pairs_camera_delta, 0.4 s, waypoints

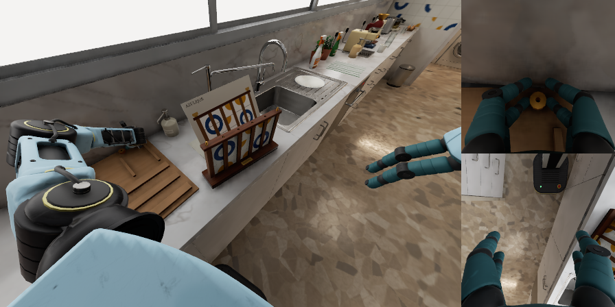R 307 62 248, 0 66 75, -85 -39 34, 112, tips 19 -66 131, 19 66 131, -19 66 131, -19 -66 131. L -513 -68 817, -58 0 82, 68 -56 48, 19, tips 18 18 130, 19 -17 130, -19 -21 132, -19 21 132. Base. Head 32 49. Camera 1534, 0 -66 -75

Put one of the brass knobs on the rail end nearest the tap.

R: position x=+0 y=+0 z=+0 index index_x=+0 index_y=+0 index_z=+0 middle middle_x=+0 middle_y=+0 middle_z=+0 | L: position x=+0 y=-6 z=-6 grip=+1 thumb thumb_x=+0 thumb_y=+0 thumb_z=+0 index index_x=+0 index_y=-1 index_z=+0 middle middle_x=+0 middle_y=+6 middle_z=-1 ring ring_x=+0 ring_y=-6 ring_z=-1
